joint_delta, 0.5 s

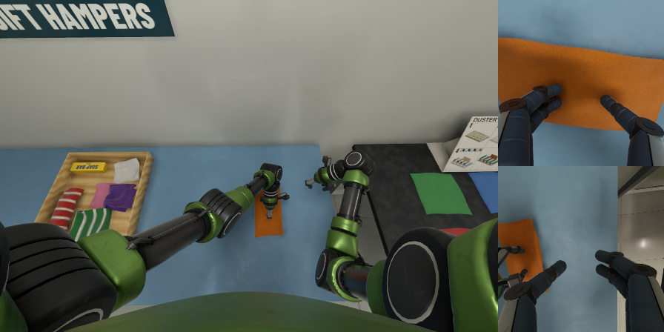R joints 22 1 100 41 -108 77, 463 -295 168, 9 0 -100, 0 -100 0, 41, tips 0 -30 146, 12 29 147, -12 29 147. L joints -37 32 29 23 -94 33, 421 -91 18, 1 0 -100, -100 -2 -1, 55, tips 0 37 145, 12 -35 147, -12 -35 147. Torso joints 796. Base. Head 0 60. Camera 99 -1 984, 50 0 -87, 0 -100 0

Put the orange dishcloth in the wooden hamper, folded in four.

R500500501500499501501t500501500i500500500m500500500 L499500495499508499476t500486498i500511499m500511499 B500500500 E500500
